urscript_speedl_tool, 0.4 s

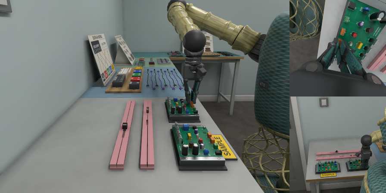R 190 279 794, 0 100 0, -100 0 1, 8. Camera 327, 0 32 95, 100 1 0

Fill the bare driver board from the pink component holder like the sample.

speedl(in_tool([-0.001, -0.001, 0.009, 0.00, 0.00, 0.00]), a=5)
rq_move(255)
